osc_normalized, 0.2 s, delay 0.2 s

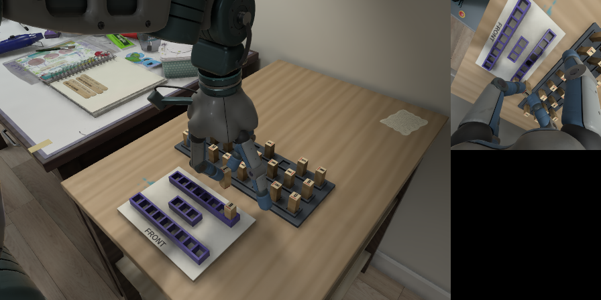R 523 -114 114, 1 0 -100, 99 -13 1, 11, tips 0 -14 156, 99 0 155, 0 16 157, -99 0 155. Base. Camera 236 -398 499, 54 53 -65, 68 -73 -3

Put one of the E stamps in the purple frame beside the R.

[-0.008, -0.006, -0.092, -0.003, 0.002, 0.023, 1.00, 0.000, 0.000, 0.000, 0.000, 0.000, 0.000, 0.000, 0.000, 0.000, 0.000, 0.000, 0.000, 0.000, 0.000, 0.000]
